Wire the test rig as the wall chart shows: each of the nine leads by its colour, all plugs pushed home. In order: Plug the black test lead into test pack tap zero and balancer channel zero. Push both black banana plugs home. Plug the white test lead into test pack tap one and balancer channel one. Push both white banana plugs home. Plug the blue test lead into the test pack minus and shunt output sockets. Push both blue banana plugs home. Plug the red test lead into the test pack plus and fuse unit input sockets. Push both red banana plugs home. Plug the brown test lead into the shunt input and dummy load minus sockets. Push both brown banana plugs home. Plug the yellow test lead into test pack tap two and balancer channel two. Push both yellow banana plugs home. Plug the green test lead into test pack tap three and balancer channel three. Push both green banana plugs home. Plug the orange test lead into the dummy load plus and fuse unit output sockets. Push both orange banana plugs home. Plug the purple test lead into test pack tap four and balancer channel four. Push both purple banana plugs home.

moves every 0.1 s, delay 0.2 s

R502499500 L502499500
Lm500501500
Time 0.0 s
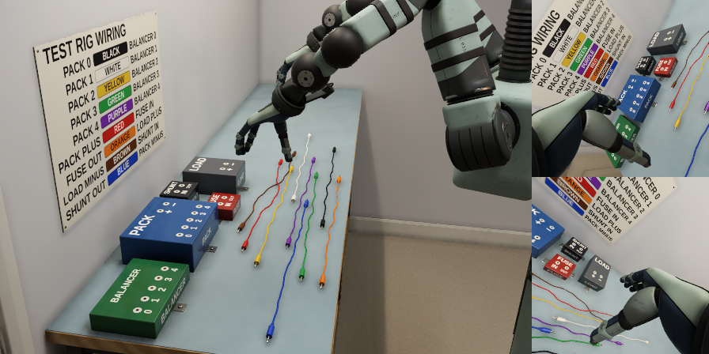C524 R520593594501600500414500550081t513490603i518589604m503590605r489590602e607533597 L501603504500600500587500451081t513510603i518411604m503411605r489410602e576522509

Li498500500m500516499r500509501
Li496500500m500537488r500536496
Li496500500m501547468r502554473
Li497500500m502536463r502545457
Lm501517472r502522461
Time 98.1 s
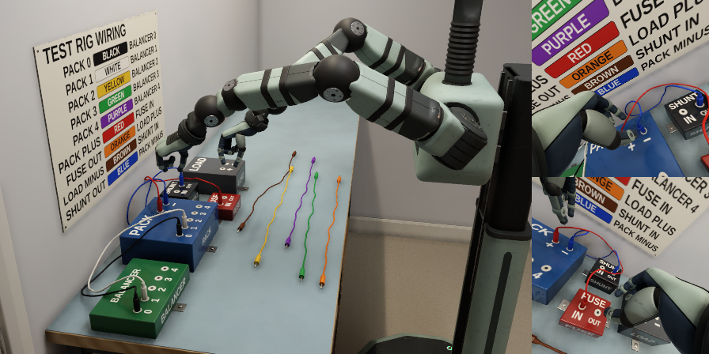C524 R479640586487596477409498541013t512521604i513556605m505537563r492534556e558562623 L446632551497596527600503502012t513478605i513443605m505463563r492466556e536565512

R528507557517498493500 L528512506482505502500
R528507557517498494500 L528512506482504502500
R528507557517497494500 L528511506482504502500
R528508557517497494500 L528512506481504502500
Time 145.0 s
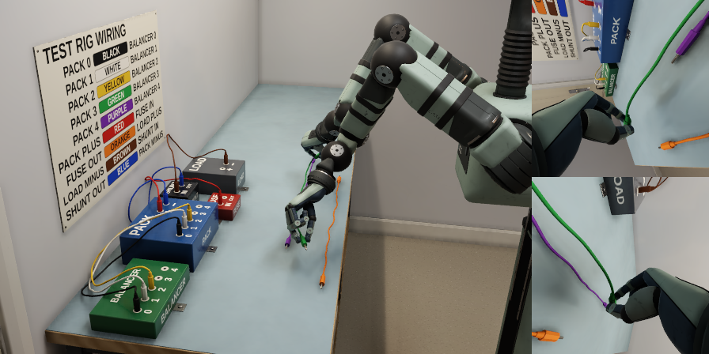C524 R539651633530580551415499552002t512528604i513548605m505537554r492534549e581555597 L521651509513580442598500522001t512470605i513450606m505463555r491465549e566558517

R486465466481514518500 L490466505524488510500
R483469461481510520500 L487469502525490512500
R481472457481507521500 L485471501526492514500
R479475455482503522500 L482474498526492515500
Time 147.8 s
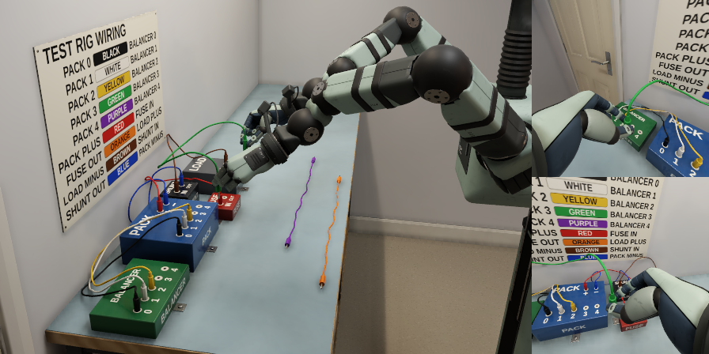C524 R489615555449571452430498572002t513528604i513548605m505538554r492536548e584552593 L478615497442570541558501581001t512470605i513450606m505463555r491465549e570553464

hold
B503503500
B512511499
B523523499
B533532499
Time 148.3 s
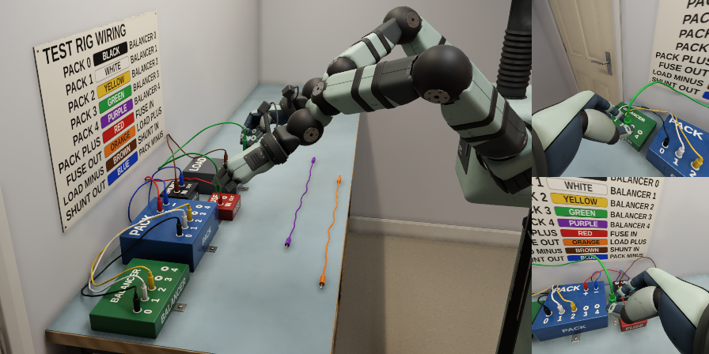C524 R489615554448571452430498572002t513528604i513548605m505538554r492536548e584552592 L478615496442570541558501581001t512470605i513450606m505463555r491465549e570553463

B537536499
R498501496 B535533498
B526526498
B513513499
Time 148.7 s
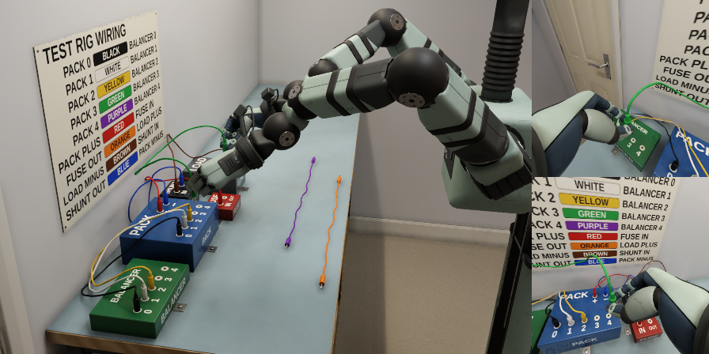C524 R475616546448571452430498572002t513528604i513548605m505538554r492536548e570553583 L463616488442571541558500581001t512470605i513450606m505463555r491465549e556553455

hold
hold
hold
hold
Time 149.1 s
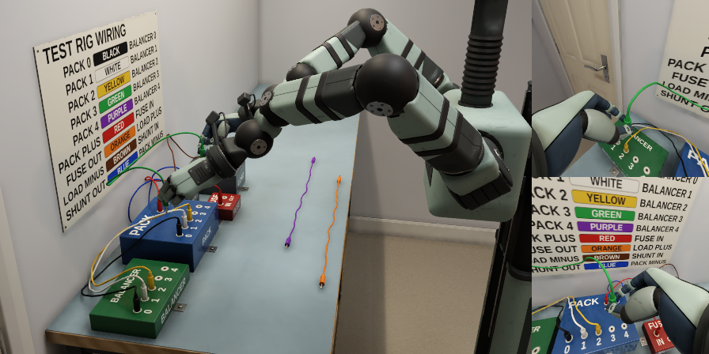C524 R466615540448571453431498572002t513528604i513548605m505538554r492536548e563551579 L455616482442570542559500581001t512470605i513450606m505463555r491465549e548552449

Rt500506498m500500501r500499501
hold
hold
hold
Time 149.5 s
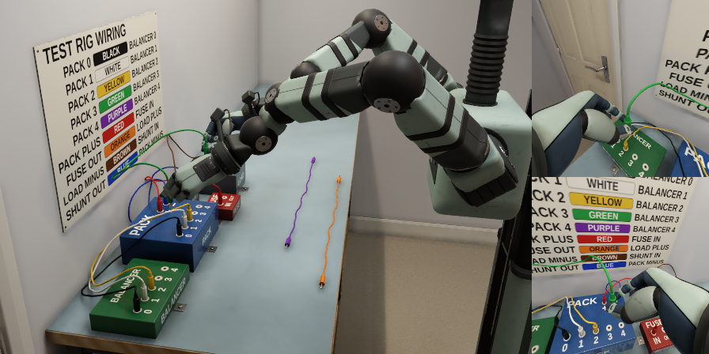C524 R467615541448571452431498572002t513528604i513548605m505537554r492536548e562552578 L455616483442570541559500581001t512470605i513450606m505463555r491465549e548553450

hold
hold
hold
hold
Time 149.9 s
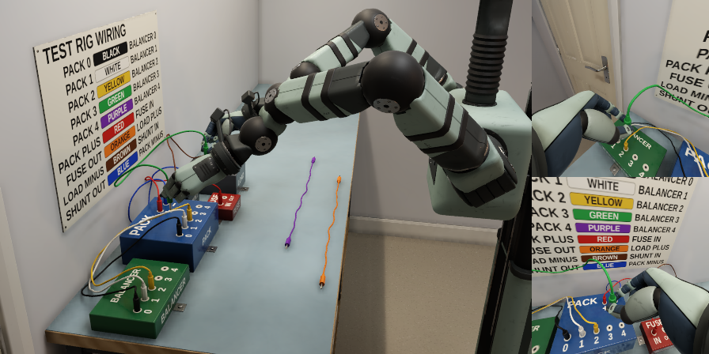C524 R468615541448571452431498572002t513528604i513548605m505537555r492535549e562552579 L456615483442570541559501581001t512470605i513450606m505463555r491465549e548553450

hold
hold
hold
hold
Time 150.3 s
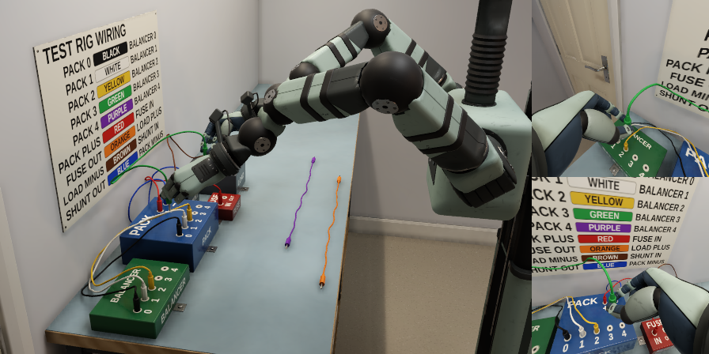C524 R467615541448571452431498572002t513528604i513548605m505537555r492535549e562552578 L455615483442570541559500581001t512470605i513450606m505463555r491465549e548553450

hold
hold
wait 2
R494504503500488501500 L495505503500492501500
R487510505500476502500 L489513504500484501500
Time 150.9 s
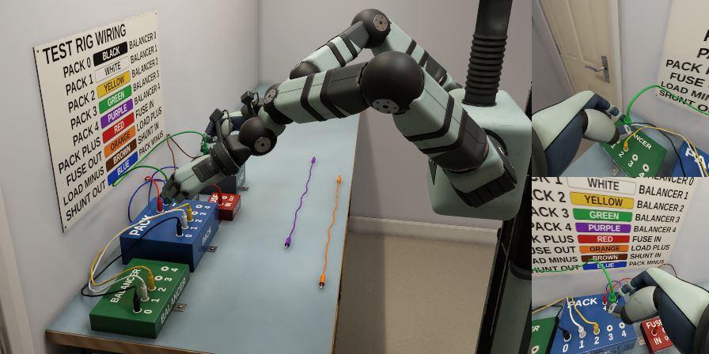C524 R467615541448571452431498572002t513528604i513548605m505537555r492535549e562552578 L455615483442570541559501581001t512470605i513450606m505463555r491465549e548553450

R483517509500472502500t500507499i501493498 L486522508500482501500
R485521509500474502500t500508498i501492497r500500499 L488527508500483501500
R490526504500477503500t500510498i502491497m500500499r500501499 L492534503501485501500
R494529501500482503500t500511496i502489496m500500498r500501498 L495539500501488501500
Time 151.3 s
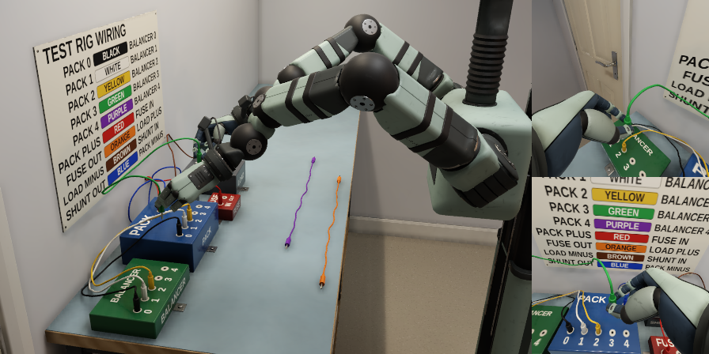C524 R462622543466570438410496544002t513528604i513548605m505537555r492535549e558559591 L450624485433570527539501592001t512470605i513450606m505463555r491465549e539557464

R497529500500489501500t500510497i501491497 L497539500500493501500
R498527500500495500500t500506498i500494498 L498536500
R499524501i501494498m500500501r500500501 L499530500500499500500
R500521501 L500526500
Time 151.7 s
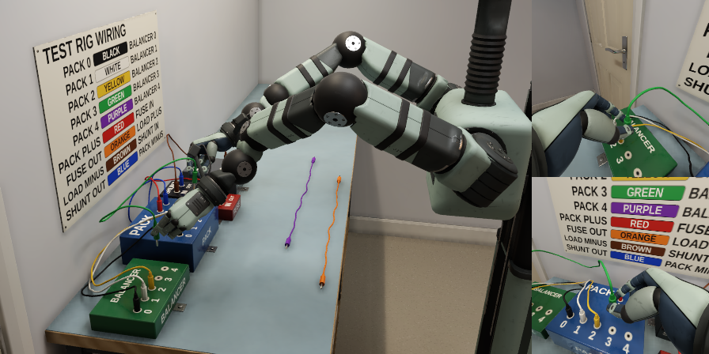C524 R459634542477570432404495527002t512529604i513549605m505538553r492536547e553569595 L447640485430569520528501596001t512470605i513450606m505463555r491465549e532568473

R501517500t501506498r500499501 L501521501
R502512500 L502517501
R502506501 L502509500
R502502501 L501502500
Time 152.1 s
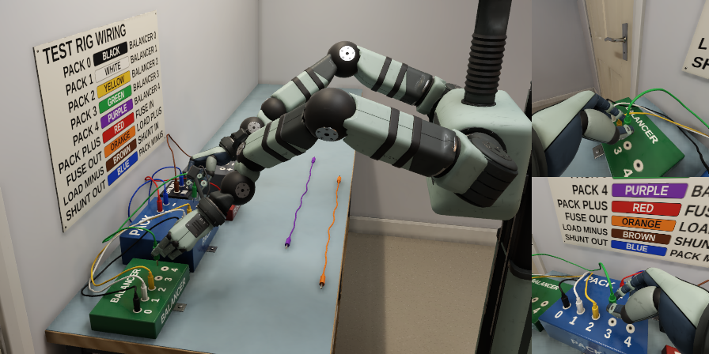C524 R459641542477570432404495527002t512528604i514549605m505538554r492536548e551573595 L447648485430569520528501596001t512470605i513450606m505463555r491465549e529573474

hold
R501499500
hold
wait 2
R502499499 L502498500
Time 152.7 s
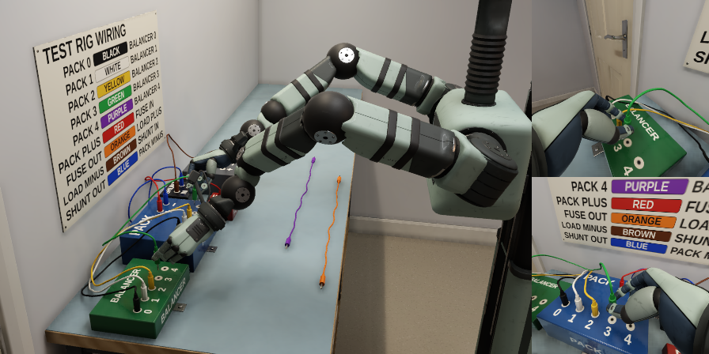C524 R459642543477570432404495528002t512528604i514548605m505538554r492535548e550574595 L447650485430569520528501596001t512470605i513450606m505463555r491465549e529575475

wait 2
R501499500 L501499500
hold
R500499501498500500500 L501501500500500501500
R499499501496500499500 L501505500501500501500
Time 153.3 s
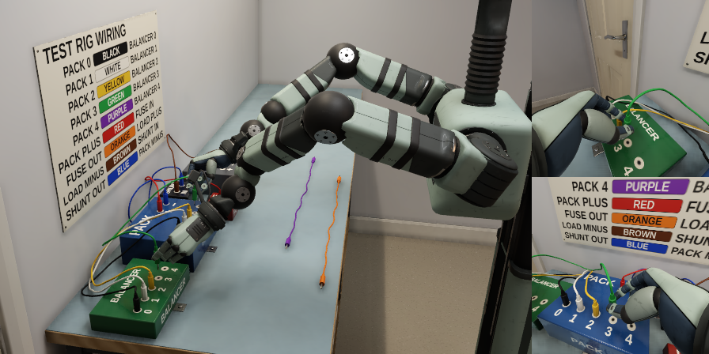C524 R459642542477570432404494528002t512528604i514548605m505538554r492535548e550574594 L447650485430569520528501596001t512470605i513450606m505463555r491465549e529574475

R498499502495500499500 L501506501501500501500
hold
L501500501
hold
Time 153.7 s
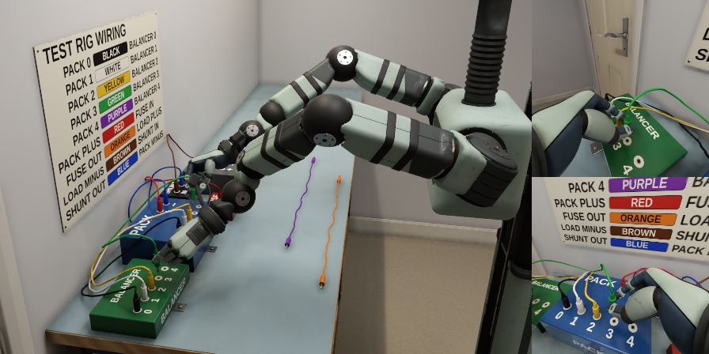C524 R458642542477566429404497528002t512528604i514548605m505538554r492535548e550576596 L447652485429568520528500596001t512470605i513450606m505463555r491465549e528576475

Rt502506498m500500501r500500501
hold
R501501500 L501499500
R501507500500500497500 L501502500
R501512500501500494500 L501506500
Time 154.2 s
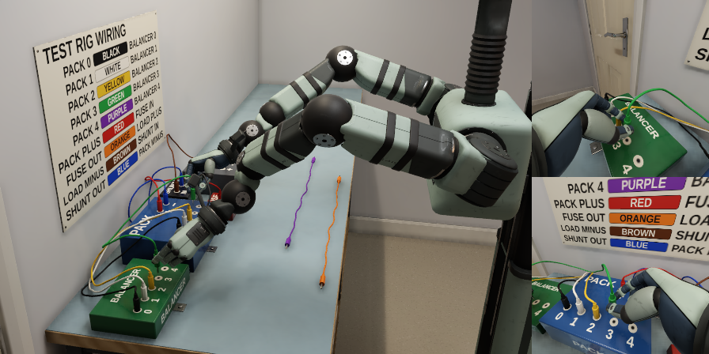C524 R458642542477566429404497528002t513528604i514548605m505538555r492535549e550576596 L447652485429568520528500596001t512470605i513450606m505463555r491465549e528576475

R501512501 L501507500
R501509500 L501507500
R502507500 L502506500
R502505500 L502505500t500493498i501508497
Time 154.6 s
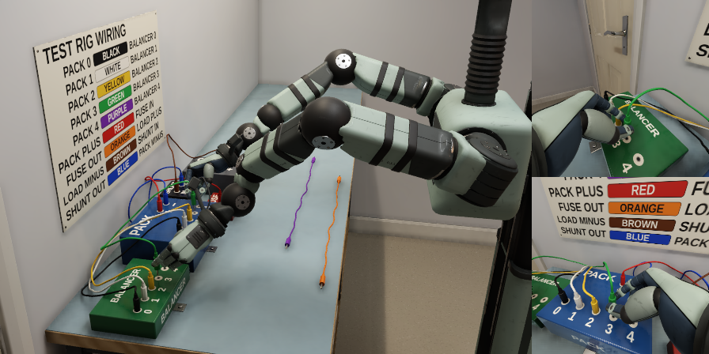C524 R458646543481568429404502528002t513528604i514548605m505538555r492535549e549578595 L447654485429568520528500596001t512470605i513450606m505463555r491465549e528577475

hold
hold
hold
R503501500 L502500501
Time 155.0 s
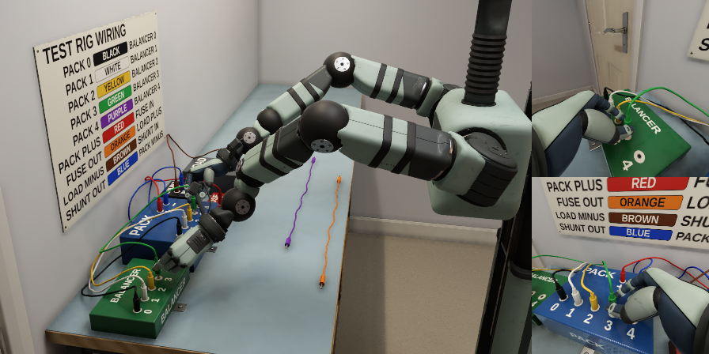C524 R458648543481568429404502528002t514528604i514548605m505538555r492535549e549580595 L447656485429568520528500596001t512470605i513450605m505463555r491465549e527579476

hold
R503502501t500507499 L502501501
R502503500t500508498i501492497m500500499r500500499 L501502500
R502504500t500510497i501491497 L501503500
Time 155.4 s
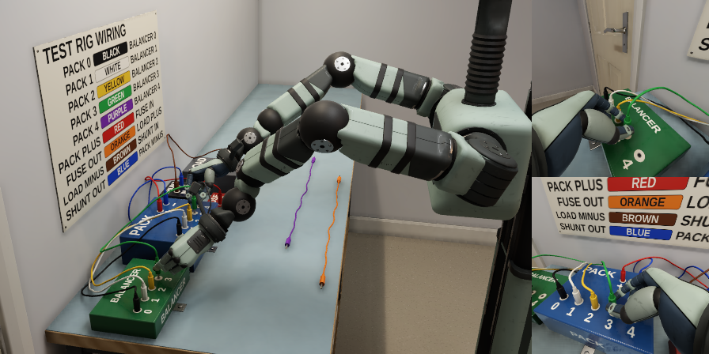C524 R458648543481568429404502528002t514528604i514548605m505538555r492535549e549580595 L447656485429568520528500596001t512470605i513450605m505463555r491465549e527579476

R501505500t500511497i501490497m500500498r500501498 L501504500t500492498i501508498
R501506500t500513496i502489496 L501504500t500491497i501509497
R501506500t500513495i502487495 L500504500t500489497i502511497m500500499r500499499
R502506500 Lt500488496i502512496
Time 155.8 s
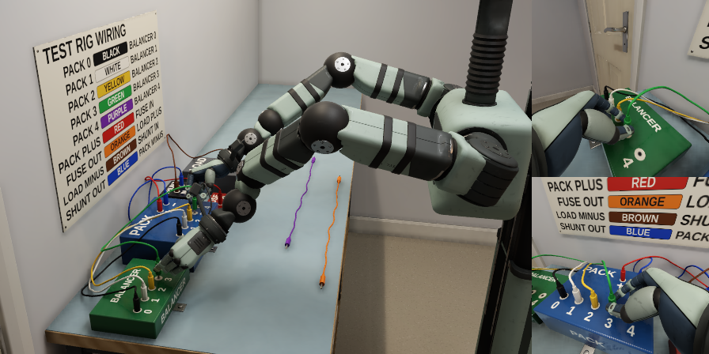C524 R459649543480568429404501528002t514529604i513548605m505538554r492535548e548580595 L447657485429568520528500596001t512470605i513450605m505463555r491465549e527580476

Lt500487495i502513495m500499498
Rt500513496 Lt500485495i502514495r500500499
Lt501485495
Lt501486495
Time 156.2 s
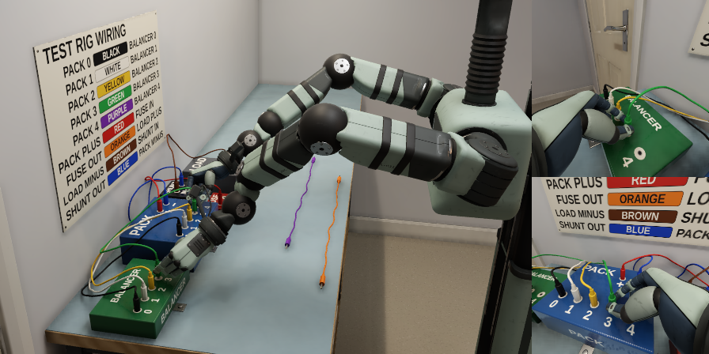C524 R459650543481568429404501528001t513529604i513548605m505538553r492536547e548581595 L447658485429568520528500596001t512470605i513451605m505462553r491464548e527580476

Le501498508
L501501501e502495517
Le503494523
Le504494524
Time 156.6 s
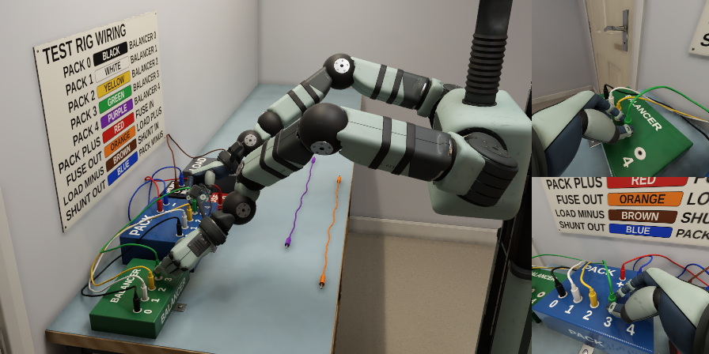C524 R459650543480568429404501528001t513529604i513548605m505538553r492536547e548581595 L447658485429568520528500596001t513469605i513451605m505462553r491464547e527580477

Le505495525
Rt500508497i502492497 Lt500491497i501509497e505497522
R502501499t500501500i500499500 Lt500499500i500502500
R501500499501499499500t500499500i500501500 L501500500t500501500i500499500
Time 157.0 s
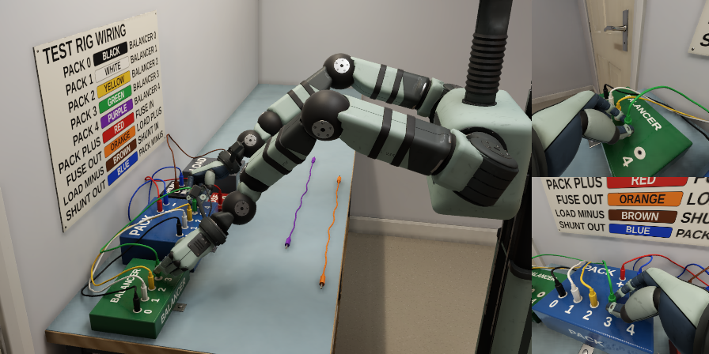C524 R459650543480568429404501528001t513529604i513548605m505538553r492536547e548581595 L447658485429568520528500596001t513469605i513451606m505462553r491464547e529576486

R501499498 L500499501500500498500
R501497496504500499500t500499500 L498496501499500496500t500501500i500499500
R501491493508500498500t500499500i500501500 L495490503498500492500i500499500
R500487489513500497500t500496500i499504500 L492486504496500488500t500504500i499496500
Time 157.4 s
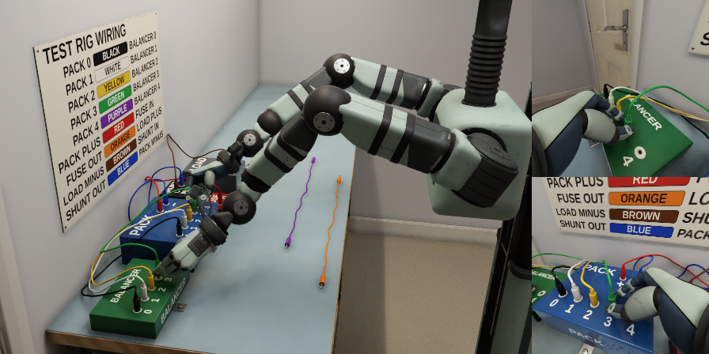C524 R459650543482569430404502527004t514527604i513550606m505538553r492536547e548581594 L447658485430568520527500596003t513471605i513449606m505462553r491464547e529576489

R500486487516500497500t499494500i499508499m500499504r500499503 L490486505495500485500t500507499i499493499m500500503r500501503
R500489486517500497500i499506500m500499503r500499504 L490489505495500483500i500495499m500501506r500501504
R499493487516500496500m500498504r500499504 L489493505495501483500t500504500m500503505r500500505
R500499490514500497500t500499500m500500505r500499505 L492499504496501486500m500501505r500501505
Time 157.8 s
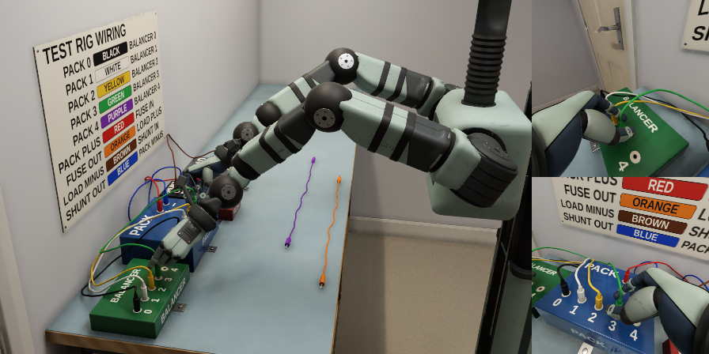C524 R458647539485580442404501527009t513524604i513553605m505537554r492536548e549575586 L444654486441579516527500596008t513474605i512445606m505462553r491464547e530575491

R500508495r500499504 L496508503m500499503r500501504
R501515498m500501504r500499503 L500514502m500499504r500501503
R502518500m500501503 L502517502
R503518499500500499500m500501504r500500501 L501518502
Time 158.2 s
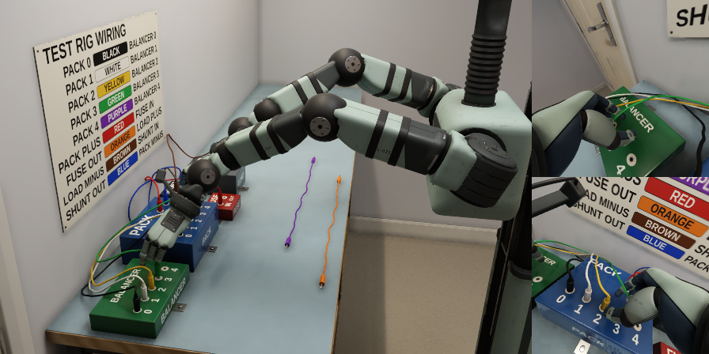C524 R458647535488590457404500527013t513521604i512557606m506536559r492534554e549576574 L440655488458590512528500596013t512478605i513442605m505463559r491466554e529583496

R503517499 L501517501m500499504
R503517499m499501505 L501515500
R502517499r500500502 L501513500m500499504r500501501
Rm499501506 Lm500499505
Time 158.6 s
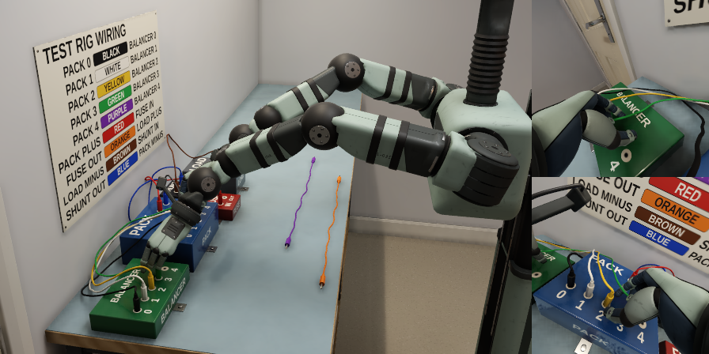C524 R458650535487590458404498527013t513521604i512557606m506536559r492534554e548577573 L440659488457589512528501596013t512478605i513442605m505463560r491466555e528586497

hold
Rm500501506 Lm499499505r501500502
R502508500 L502507500m499499505
R501495501r500499502 L502495499m499499506
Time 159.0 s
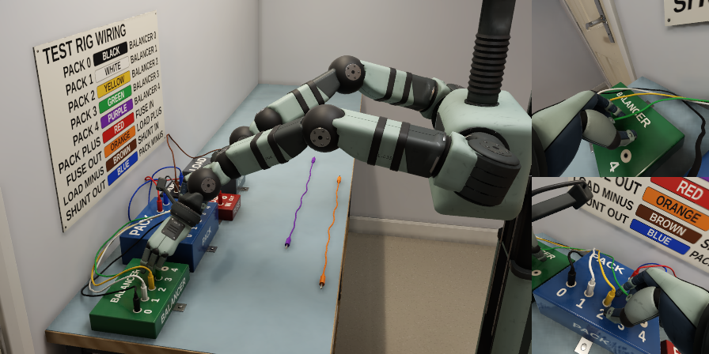C524 R458651535487590458404498527013t513521604i512557606m505536561r492534555e548579573 L440659488457589511528501596013t512478605i513442605m506464561r491466555e528587497

R501479502m500502505 L502480498501499499500
R501461502 L503461498
R503450501r500500499 L504450498r499500499
R504451500m500500499r500501499 L504452499m500500498
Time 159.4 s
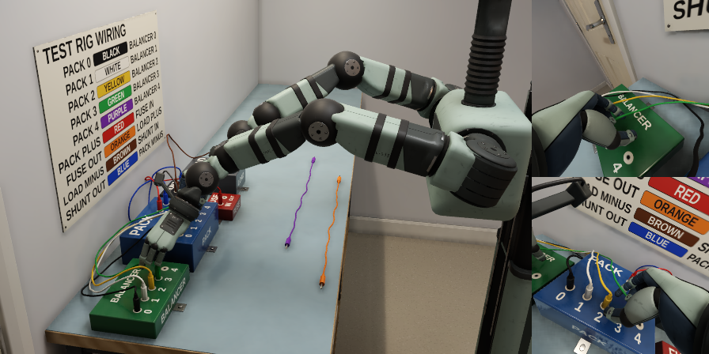C524 R458646536488590458404500527013t513521604i512557606m505537566r492533557e549576573 L440654488459590512528500596013t512478605i513442605m505463566r492466557e529584496

R503463500 L503464500m500500497
R501481501m500499498 L501482500
Rm500500498 L500495500m500500498
Rm500500498
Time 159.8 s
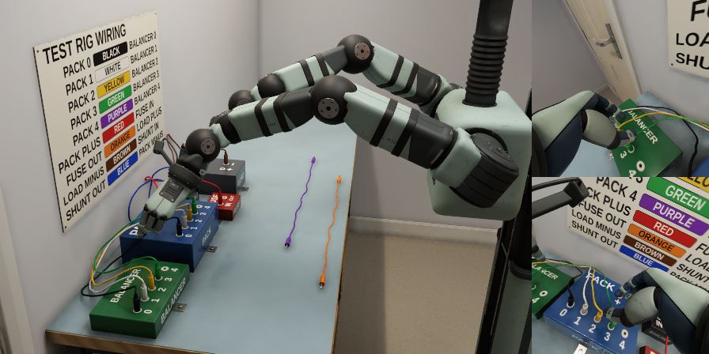C524 R458629535488590458404500527014t513521604i512557606m505537566r492534556e553566574 L441637488458590512527500596013t512478605i513442605m505463564r491466556e532572495

hold
Rm500499498
hold
R502499501 L503499500
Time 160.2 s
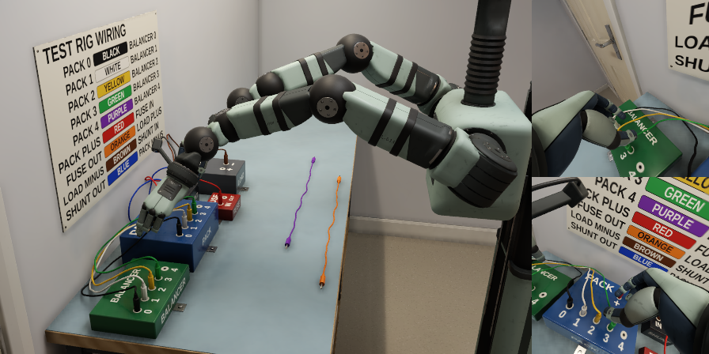C524 R458629535488590458404500527013t513521604i512557606m505537564r492534556e553566574 L441637488458590512527500596013t512478605i513443605m505463563r491466556e533572495

hold
R502500501
hold
hold
R513502513506500499500 L512501500494506497500
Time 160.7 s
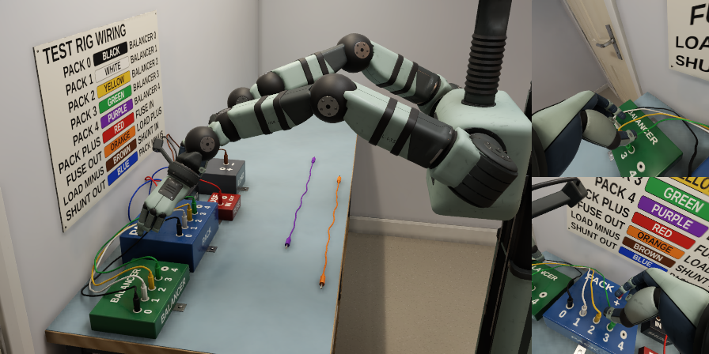C524 R458629536488590458404500527013t513521604i512557606m505537562r492534556e554565574 L441637488458590512527500596013t512478605i513443605m505463563r491466556e533571495

R525506527512500497500 L522504500489513494500
R535509537516499496500 L531505500485517491500
R538511540518499496500 L534506499483519490500
R539512542519499496500 L534507500482520489500
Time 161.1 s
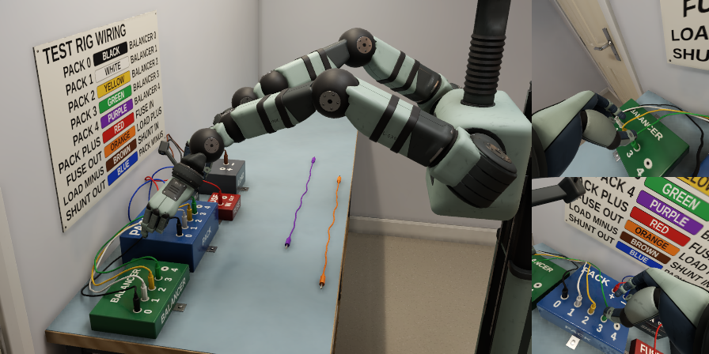C524 R462630541490593465404500527013t513521604i512557606m505537562r492534556e556561575 L445638488463592508536506593013t512478605i513443605m505463563r491466556e535568495

R538513542519499495500 L533508500482520489500e514486514
R538513541519499495500 L533508500481520489500
R539513542519499495500 L534508500481520489500
R539514542519499495500 L535509500482520489500
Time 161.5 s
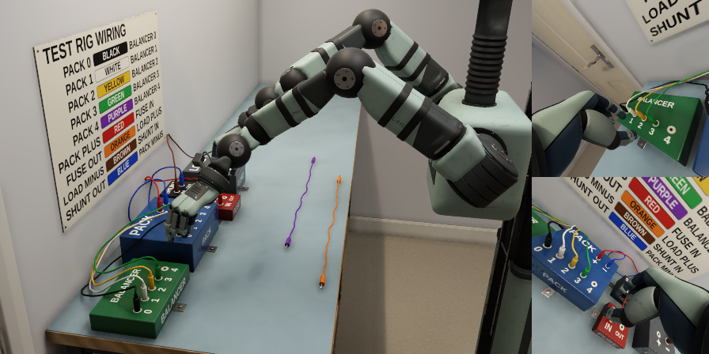C524 R478635559496599490403498525013t513521604i512557606m505537562r492534556e563551576 L459641487478597493562520576013t512478605i513443605m505463563r491466556e541559498

R539514541519499495500 L535509500482520489500e508493505
R539515541519499495500 L535510500482520489500e504495498
R539515542520499495500e500500501 L534510499482520489500e499496492
R538516542520499495500e495503508 L534511499482520489500e499498496
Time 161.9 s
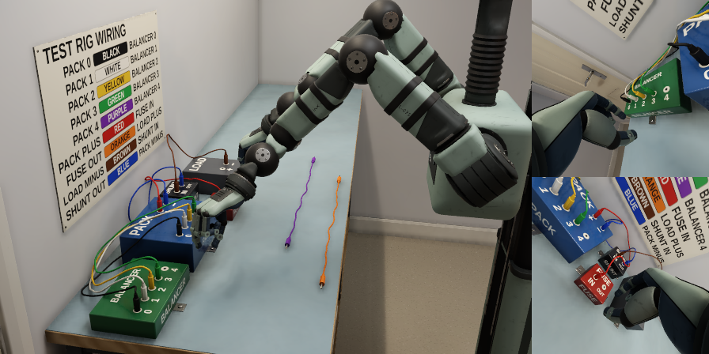C524 R494641577502598517403498523013t513521604i512557606m505537562r492534556e569546573 L473645486488595472584525549013t512478605i513443605m505463563r491466556e546555503

R538516542519499495500e492506510 L534511500482519489500e500500499
R537517540518499495500e490509501 L534511500482519489500e500502503
R536516538517499496500e487512500 L533511500483518490500e497504502
R532515534516499496500e484515502 L529510499485516491500e495506502
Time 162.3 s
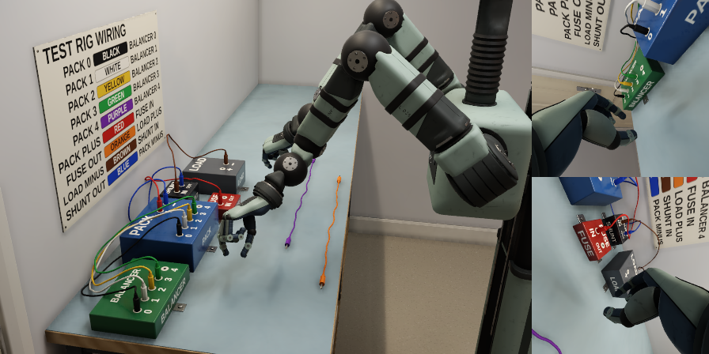C524 R510647595508589544402499521013t513521604i512557606m505537562r492534556e568546575 L487649485491587451597519516013t512478605i513443605m505463563r491466556e547553502

R528514530514500497500e483519502 L526511499487514492500e496508505
R523514524512500497500e483520502 L521512499490511493500e495509505
R519514519509500498500e483520505 L517511499492509495500e492511502
R511509511505500499500e489514506 L510507499495505497500e492509499
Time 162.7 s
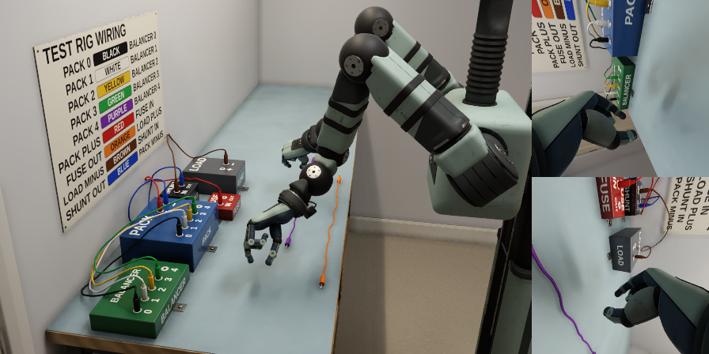C524 R523653611512577563402500519013t513521604i512557606m505537562r492534556e563551575 L499653485488575435599506490013t512478605i513443605m505463563r491466556e546555503

hold
hold
hold
L501499500
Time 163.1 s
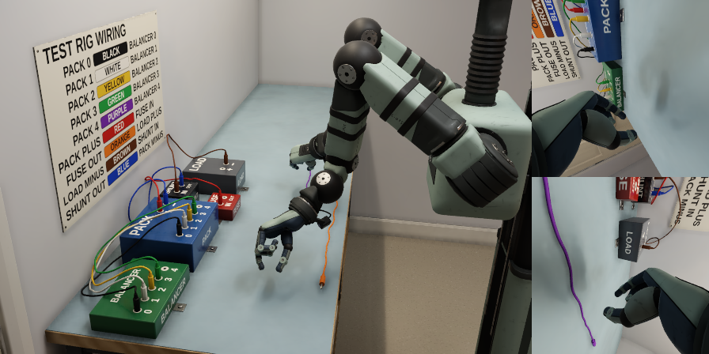C524 R528657616513571569402500519013t513521604i512557606m505537562r492534556e559557577 L503656484487570430598500481013t512478605i513443605m505463563r491466556e544558504

hold
R500500500 L500500500
R500501500 L499500500
hold
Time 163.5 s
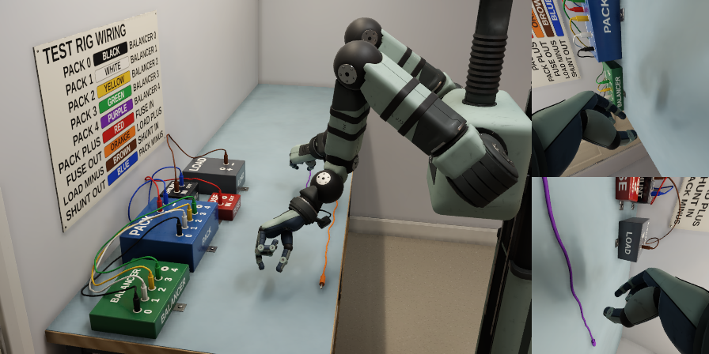C524 R528657616513571569402500519013t513521604i512557606m505537562r492534556e559557577 L503656484487571430598500481013t512478605i513443605m505463563r491466556e544558504

L501500500
R501499499
hold
B497498500
B489491500
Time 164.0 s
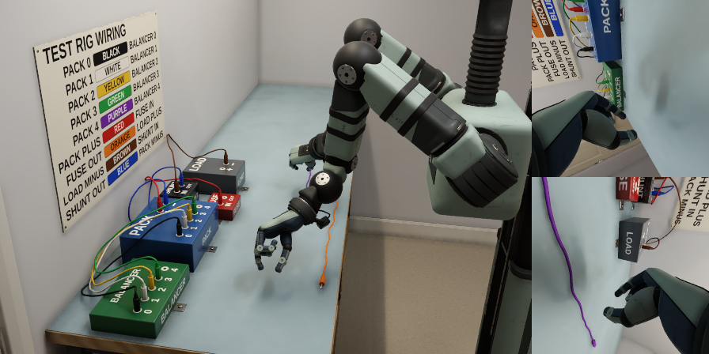C524 R527657616513571569402500519013t513521604i512557606m505537562r492534556e558557577 L503656485487571430598500481013t512478605i513443605m505463563r491466556e544558504

B476482500
L504497502 B464473499
B457468499
B456467499
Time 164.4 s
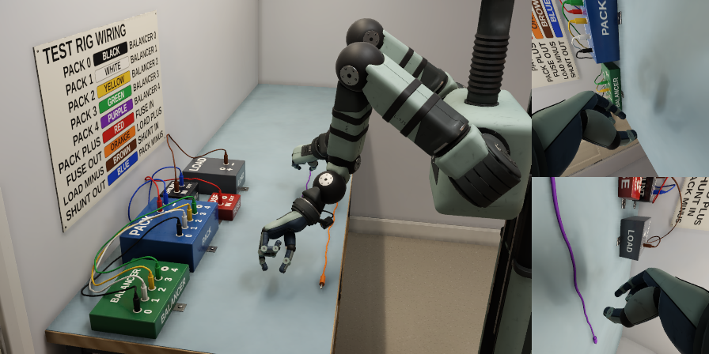C524 R531657618514571569402501519013t513521604i512557606m505537562r492534556e563557579 L506657486487571431598499481013t512478605i513443605m505463563r491466556e549558506

B461472499
B472480499
B486490500
hold
